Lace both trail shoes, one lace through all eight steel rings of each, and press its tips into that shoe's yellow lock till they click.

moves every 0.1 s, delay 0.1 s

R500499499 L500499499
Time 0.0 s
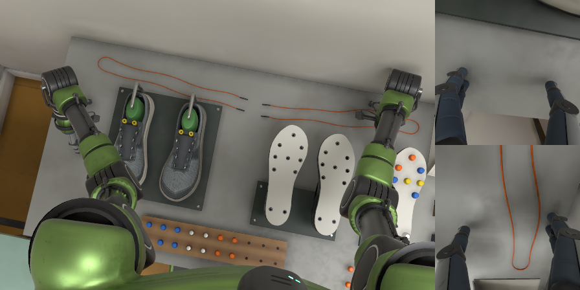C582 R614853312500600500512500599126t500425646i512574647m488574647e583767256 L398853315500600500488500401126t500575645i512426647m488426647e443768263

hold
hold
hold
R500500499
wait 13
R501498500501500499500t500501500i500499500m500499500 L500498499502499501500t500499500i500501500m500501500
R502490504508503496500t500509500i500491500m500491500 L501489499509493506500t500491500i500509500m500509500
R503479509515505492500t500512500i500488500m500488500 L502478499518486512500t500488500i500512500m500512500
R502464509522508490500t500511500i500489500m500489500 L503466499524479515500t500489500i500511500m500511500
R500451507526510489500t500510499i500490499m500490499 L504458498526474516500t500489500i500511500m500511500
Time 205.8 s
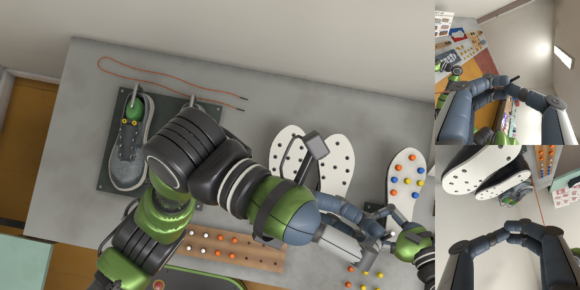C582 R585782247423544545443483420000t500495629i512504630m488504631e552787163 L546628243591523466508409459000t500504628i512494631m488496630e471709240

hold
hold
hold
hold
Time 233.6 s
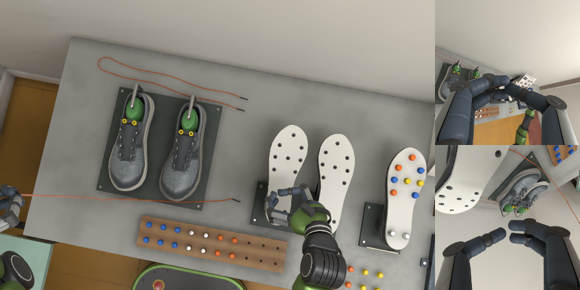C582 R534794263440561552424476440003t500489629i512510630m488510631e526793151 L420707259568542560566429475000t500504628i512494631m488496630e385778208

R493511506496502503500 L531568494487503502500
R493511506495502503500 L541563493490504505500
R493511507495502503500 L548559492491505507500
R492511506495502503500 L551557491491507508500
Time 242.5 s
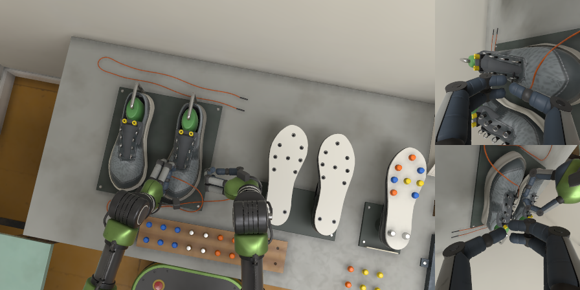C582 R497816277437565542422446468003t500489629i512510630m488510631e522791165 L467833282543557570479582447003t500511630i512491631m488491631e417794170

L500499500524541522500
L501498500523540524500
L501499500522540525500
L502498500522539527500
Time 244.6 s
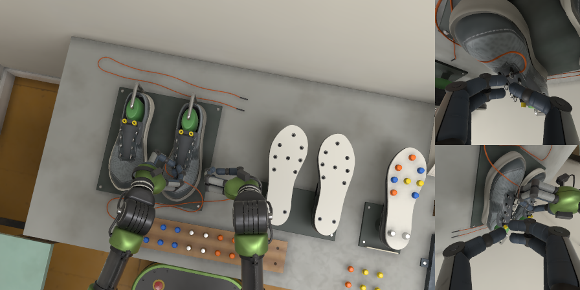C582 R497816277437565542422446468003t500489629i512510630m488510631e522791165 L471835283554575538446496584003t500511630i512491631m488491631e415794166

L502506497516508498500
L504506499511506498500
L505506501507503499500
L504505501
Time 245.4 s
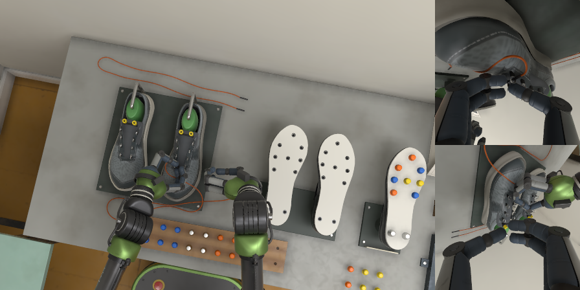C582 R497816277437565542422446468003t500489629i512510630m488510631e522791165 L473837283560566546454481587003t500511629i512491631m488491631e414794163

Lt500495500i500505500m500505500
hold
Li500505500m500505500
L499502499t500498499i500501499m500501499
Lt500497497i500502498m500502498
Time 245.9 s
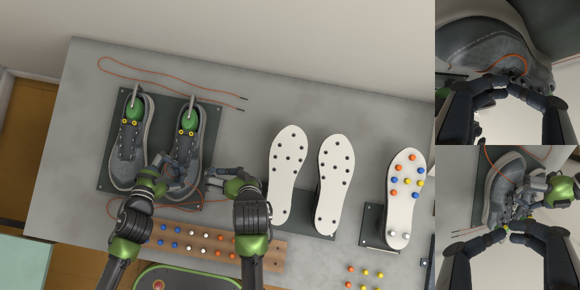C582 R497816277437565542422446468003t500489629i512510630m488510631e522791165 L473837283560566546454481587000t500507630i512495631m488495631e414794163

Li500502498
Lt500496498i500503499m500502499
Lt500497499i500503499
hold
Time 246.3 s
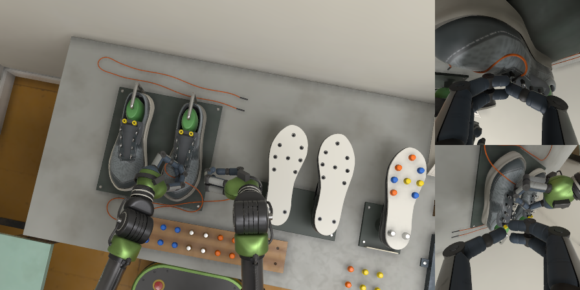C582 R497816277437565542422446468003t500489629i512510630m488510631e522791165 L473837283560566546454481587000t500505628i512495630m488496629e414794163

hold
R508493497498509512500t500499500i500501500m500501500 L503499496497496497500
R517487495497518523500 L508496494495493494500
R525483493496525532500 L514492491493493490500
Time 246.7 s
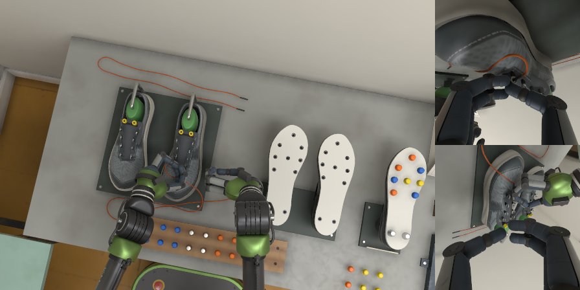C582 R499814277434559546426437475004t500489629i512510630m488510631e523792163 L474837282560565547450484585000t500505628i512495630m488496630e414794163

R526481492496527535500 L518488491492495486500t500499500
R526481491495527536500 L516485493489496481500i500501499m500501500
R525480491495527536500 L512482496487496476500
R523478492494527537500 L508478498486496473500
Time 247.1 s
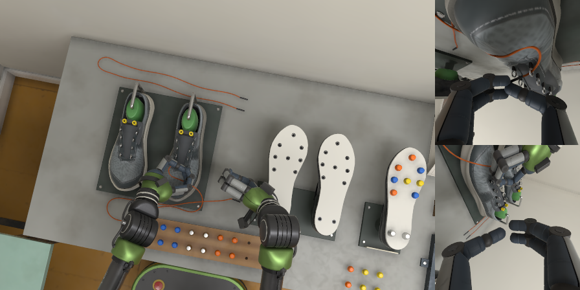C582 R508807275432534565455411500005t500488629i512511630m488510631e525793156 L480833280570557544444505583000t500505628i512495630m488495630e414794163

R520477493494526537500 L507475499486496472500
R517475493493524538500 L506470500486496471500
R514474494493523538500 L504467502485496471500
R511472494493522539500 L501462505485497472500
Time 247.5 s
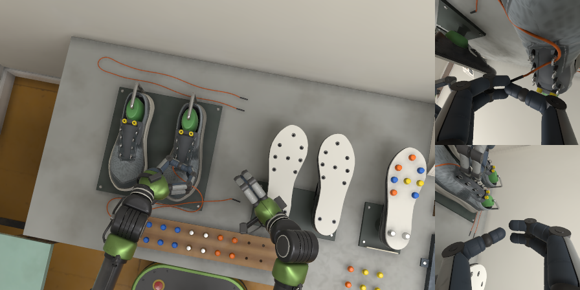C582 R515799273445513582500401516005t500488629i512511630m488510631e524794149 L482823280584537540447537576000t500505628i512495631m488495630e414794164

R508469495492520540500 L498458507485498472500
R504466495492518541500 L495451509485500473500
R501464496492516542500 L492445511485502474500
R498462496491513543500 L495439511488505479500
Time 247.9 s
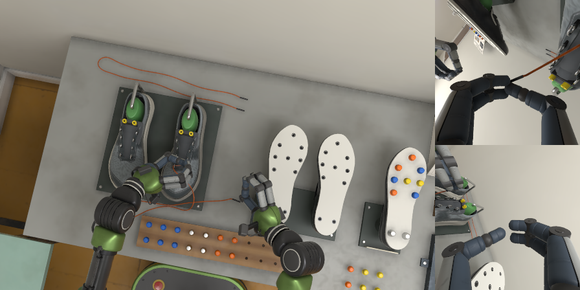C582 R518787273463500593550415520005t500488629i512511630m488510631e523794144 L481807283592515536463565566000t500505628i512495631m488495630e415794168

R496461496490509544500 L499436510491509485500
R495458497489504544500 L506435506495513491500
R495458497488501544500 L511434504497515496500
R496457498487498543500 L515434502498517498500
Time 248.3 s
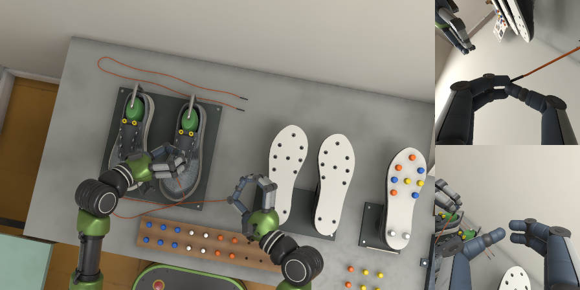C582 R516773272472496596586455524005t500488629i512511630m488510631e523794144 L482785286597504524481575564000t500505628i512495631m488495630e417793180

R496456497486496543500 L516434502499517499500
R496456497485492542500 L516434501499518499500
R496456497484489541500 L515434501499518499500
R496456497483485539500 L515434501499517499500
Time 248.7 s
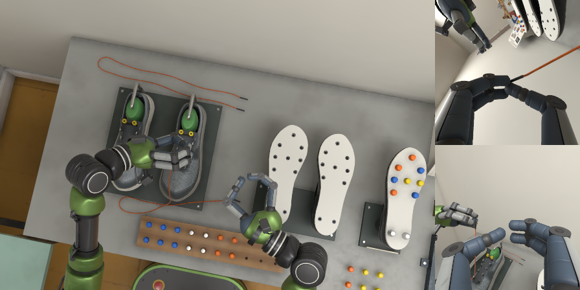C582 R515758271466499594594507534005t500488629i512511630m488510631e525794149 L488762287600503503496576565000t500505628i512495631m488495630e420788198

R497456498483483538500 L515434501499515499500
R497456498482479536500 L516435501500513500500
R497457499482477535500 L515437501500512500500
R494457501481474532500 L514443501500509500500
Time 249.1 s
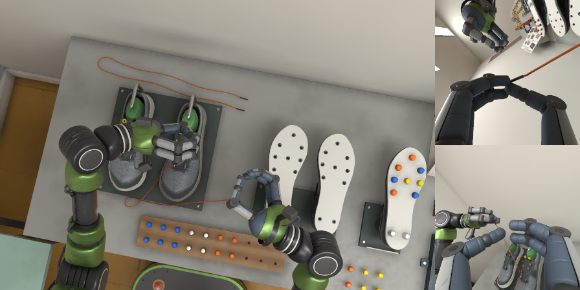C582 R514743271445501584571553546005t500488629i512511630m488510631e529792160 L493740287599503487507576564000t500505628i512495631m488495630e424778216

R489460507482473529500 L512450500500506499500
R478469516486478521500 L509459500500503499500
R469480525492486513500 L506469499
R466490527496494506500 L503483499
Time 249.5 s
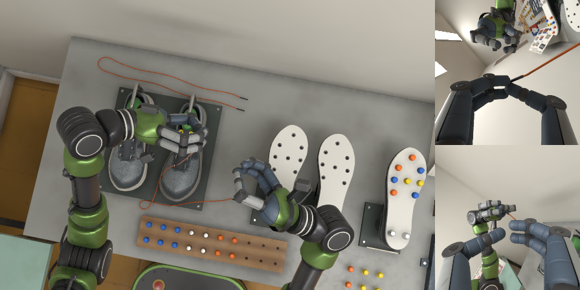C582 R507732275425497566540578549005t500488629i512511630m488510631e533788174 L497725288598502481511576564000t500505628i512495631m488495630e428770226

R470495523 L500496498
R481498513
hold
hold
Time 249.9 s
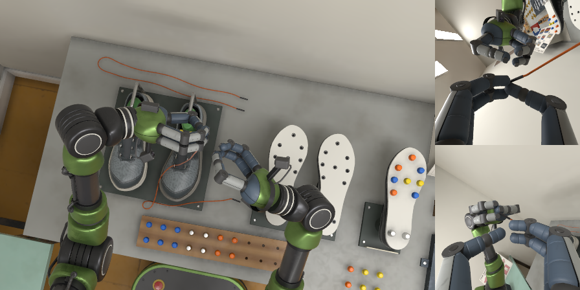C582 R499731281424496565538579548005t500488629i512511630m488510631e531787178 L497724288598502481511576564000t500505628i512495631m488495630e428770226

R500500499 L500500499
hold
hold
hold
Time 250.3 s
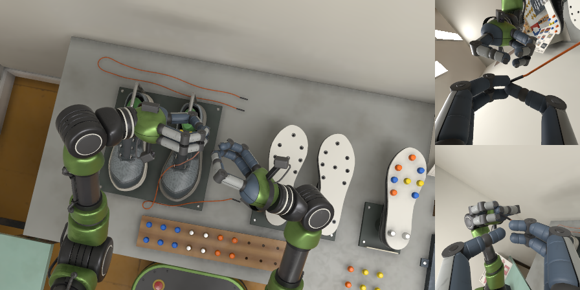C582 R499731281424496565538579548005t500488629i512511630m488510631e531787178 L497724288598502481511576564000t500505628i512495631m488495630e428770226

hold
hold
hold
R500499499
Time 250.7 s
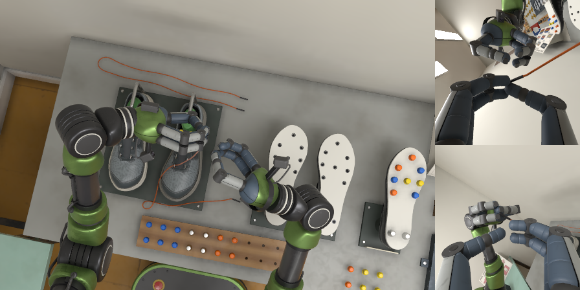C582 R499731281425496565538579548005t500488629i512511630m488510631e531787178 L497724288598502481511576564000t500505628i512495631m488495630e428770226

hold
hold
hold
hold
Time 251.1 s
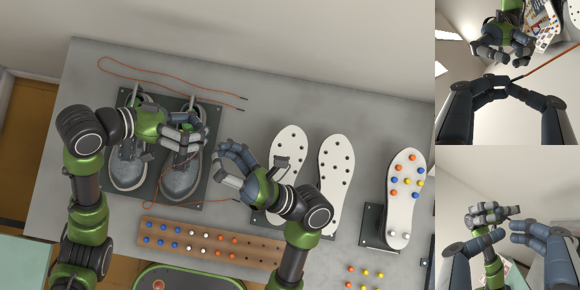C582 R499731282425496565538579548005t500488629i512511630m488510631e531787178 L497724288598502481511576564000t500505628i512495631m488495630e428770226

hold
hold
hold
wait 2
R496500503505498500500
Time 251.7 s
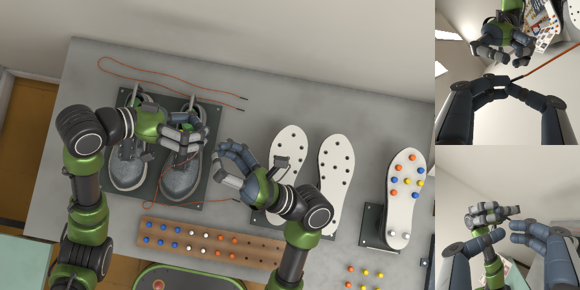C582 R499731282425496565538579548005t500488629i512511630m488510631e531787178 L497724288598502481511576564000t500505628i512495631m488495630e428770226

R493502507509495500500
R490503511511493501500
R489503512510494501500
R489501511507496501500
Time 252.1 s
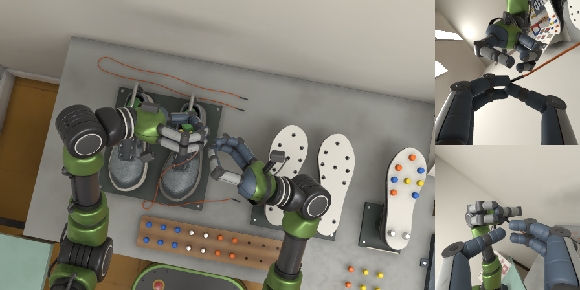C582 R496732285421489560534574559005t500488629i512511630m488510631e531785183 L497724288598502481511576564000t500505628i512495631m488495630e428770226

R489499508504498500500
R492498504
hold
hold
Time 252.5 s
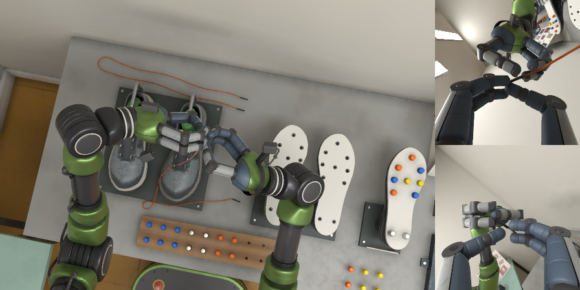C582 R493732287420486558532572562005t500488629i512511630m488510631e530784186 L497724288598502481511576564000t500505628i512495631m488495630e428770226

Rt500504500i500496500m500495500
Rt500505500i500495500
Rm500495500
Rt500505500i500495500m500494500
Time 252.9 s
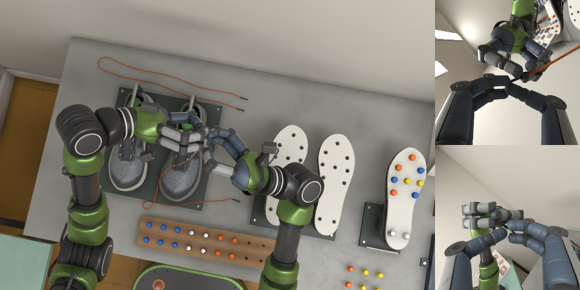C582 R494732287420487558533572562000t500493629i512507631m488506631e530784186 L497724288598502481511576564000t500505628i512495631m488495630e428770226

Rt500505500i500495500m500495500
Rt500505500i500495500m500495500
Rt500501499i500498499m500498499
Rt500504497i500496497m500496497
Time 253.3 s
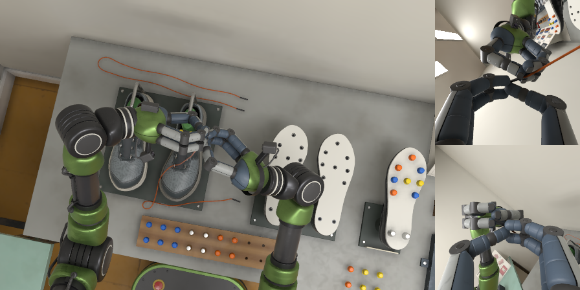C582 R494732287420487558533572562000t500495630i512505632m488503632e530784186 L497724288598502481511576564000t500505628i512495631m488495630e428770226

Rt500505497i500495497m500495497
hold
hold
hold
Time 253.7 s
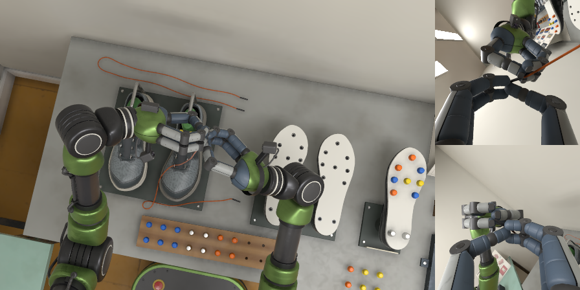C582 R494732287420487558533572562000t500496630i512504632m488503631e530784186 L497724288598502481511576564000t500504628i512495631m488495630e428770226

hold
hold
R500499499
hold
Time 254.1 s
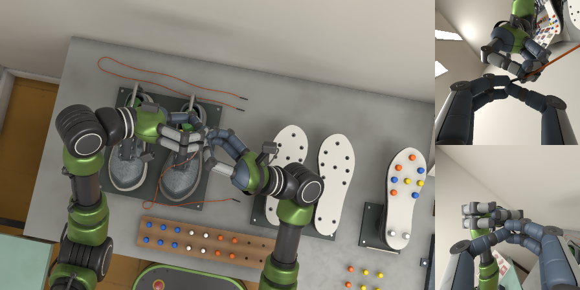C582 R494732287420487558533572562000t500496630i512504632m488503631e530784186 L497724288598502481511576564000t500504628i512495631m488495630e428770226

hold
R500499499
hold
hold
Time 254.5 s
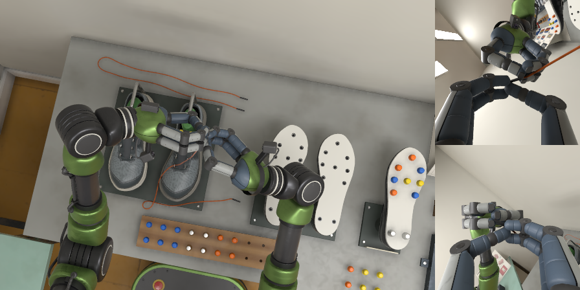C582 R494732287420487558533572562000t500496630i512504632m488503631e531783186 L497724288598502481511576564000t500504628i512495631m488495630e428770226

hold
hold
Rt500503498i500496497m500497498
Rt500499499i500500498m500501499
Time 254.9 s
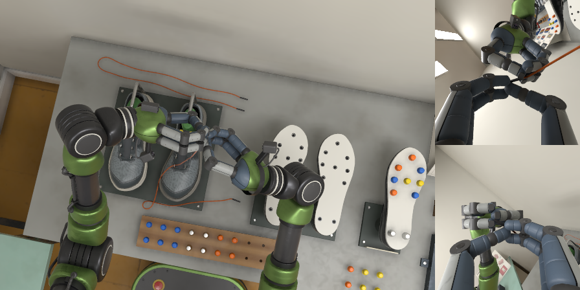C582 R494732287420487558533572562000t500496630i512504632m488503631e531783186 L497724288598502481511576564000t500504628i512495631m488495630e428770226

Rt500495499i500504498m500505499
Rt500494500i500505499m500506499
Rt500494501i500505499
Ri500503500
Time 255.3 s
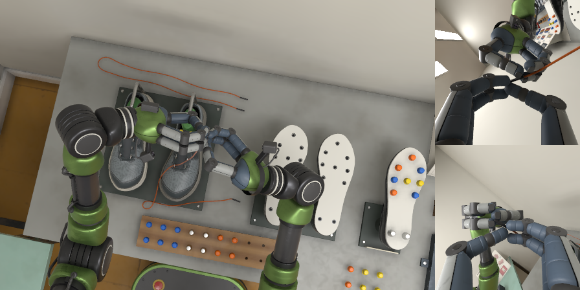C582 R494732287420487558533572562000t500491629i512509631m488508630e531783186 L497724288598502481511576564000t500505628i512495630m488495630e428770226

Ri500501500
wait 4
R500498499
hold
hold
hold
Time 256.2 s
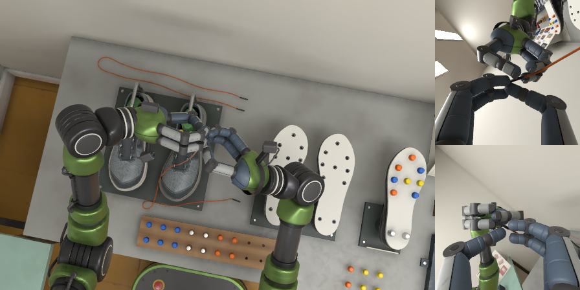C582 R494732287420487558533572562003t500489630i512510630m488509630e531783186 L497724288598502481511576564000t500505628i512495630m488495630e428770226

Rt500505500i500495500m500495500
R500499498
Rt500505500i500495500m500495500
Rt500505500i500495500m500495500
Rt500501500i500495500m500495500
Rt500502499i500498499m500499499
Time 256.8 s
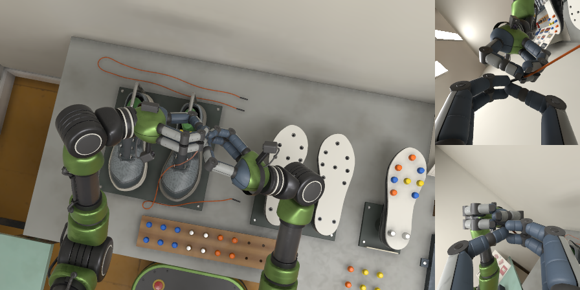C582 R494732287420487558533572562000t500494630i512505632m488504631e531783186 L497724288598502481511576564000t500504628i512495630m488495630e428770226

Rt500504497i500497497m500498498
Rt500505497i500497497m500498498
hold
hold
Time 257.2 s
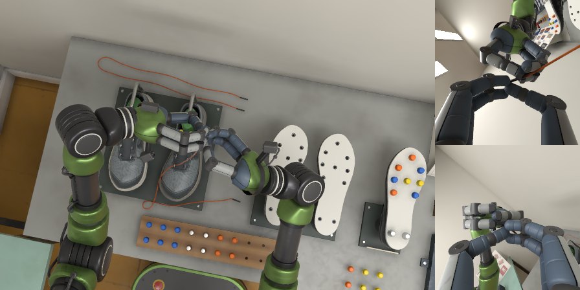C582 R494732287420487558533572562000t500495629i512505631m488503631e531783186 L497724288598502481511576564000t500504628i512495630m488495630e428770226

hold
hold
hold
hold
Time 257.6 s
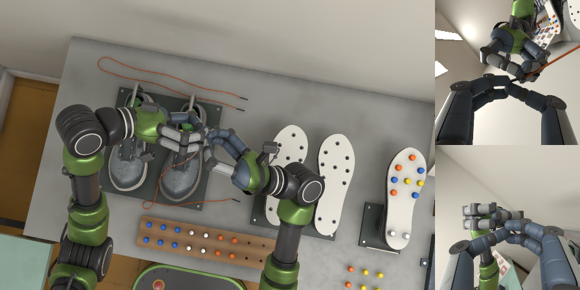C582 R494732287420487558533572562000t500495629i512505631m488503631e531783186 L497724288598502481511576564000t500504628i512495630m488495630e428770226

hold
hold
hold
hold
hold
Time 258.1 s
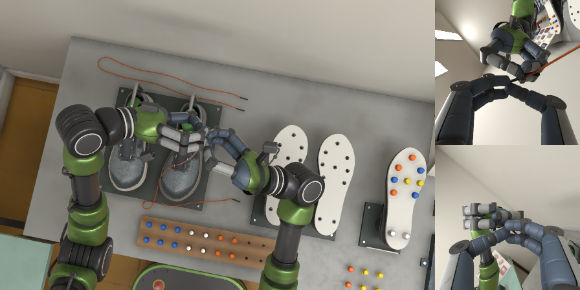C582 R494732287420487558533572562000t500495629i512505631m488503631e531783186 L497724288598502481511576564000t500504628i512495630m488495630e428770226

hold
Lt500501500m500501500
Lt500503500i500499499m500499500
Lt500505501i500496500m500496500
Lt500505501m500495500
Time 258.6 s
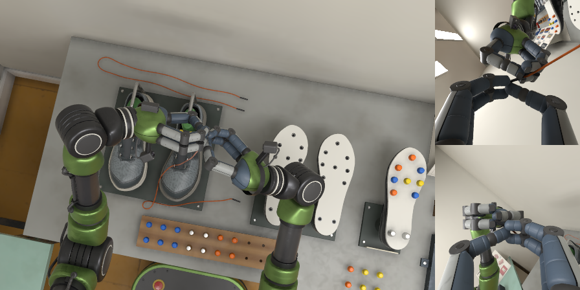C582 R494732287420487558533572562000t500495629i512505631m488503631e531783186 L497724288598502481511576564000t500506628i512495630m488495630e428770226

Li500496501
hold
Li500499500
hold
R502501498500500499500 L494499500
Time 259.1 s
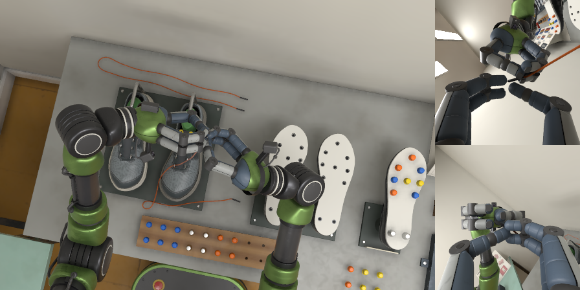C582 R494732287420487558533572562000t500496629i512505631m488503631e531783186 L497724288598502481511576564002t500510629i512491631m488490630e428770226

R507505497499500497500 L485499502
R506511503498501493500 L473503504501498501500
R500518514497502487500 L463510506503495502500
R493528524495503481500 L456520506505490503500
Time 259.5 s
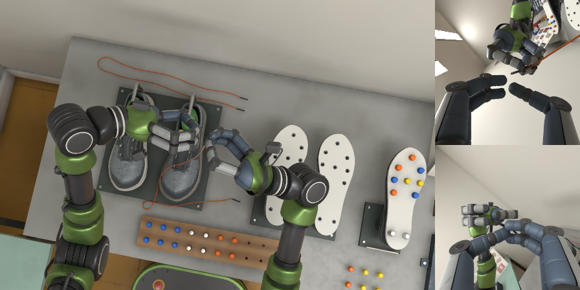C582 R495735289419493559538570560000t500496629i512505631m488503631e532783187 L490726289599503483509576565003t500510629i512491631m488490630e424771226

R491540527492504475500 L452531507507486504500
R493551523490504471500 L453542506507485505500
R497559516488504469500 L459551505506487507500
R500564511487503468500 L467558502503489509500
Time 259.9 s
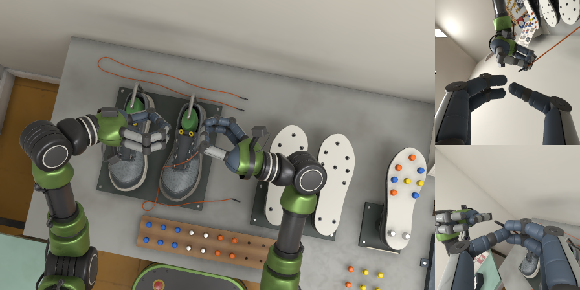C582 R493752298425524561561560552000t500496629i512505631m488503631e532780192 L474739292600509500493571571003t500510629i512491631m488490630e417779216

R501567508487503468500 L474563501501492511500
R501567507487503468500 L479566500499493511500
R500568507487503468500 L481567500498494511500
R500567507487503468500 L482568500497494511500
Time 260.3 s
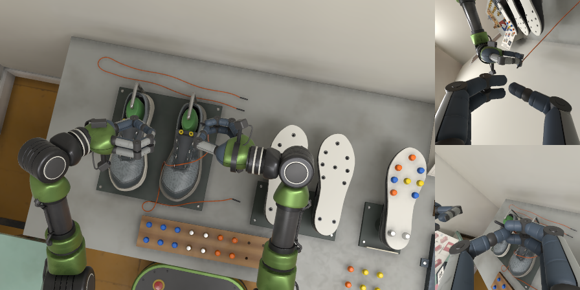C582 R493776301443558558582539542000t500496629i512505631m488503631e530779194 L466761293597522509478569569003t500510629i512491631m488490630e415785204

R499567507486503468500 L482567500497495512500
R499566503487503468500 L482567499498495512500
R499564498488502468500 L482567499498495512500
R499562488489501467500 L483567499498494512500
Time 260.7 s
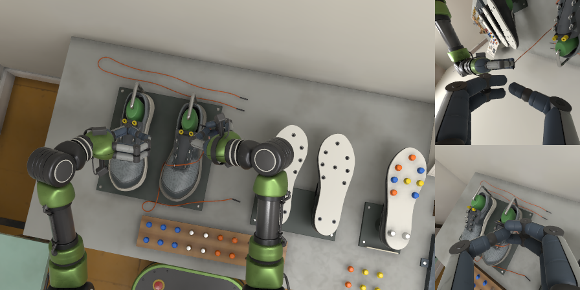C582 R493800302471583548593511535000t500496629i512505631m488503631e524777197 L459785293593535513465567565003t500510629i512491631m488490630e414789195

R498558477490499467500 L483564500498494511500
R498555467491498467500 L485559500498495511500
R497551460492497468500 L486553499498495509500
R494547462494497472500 L489544499498496508500
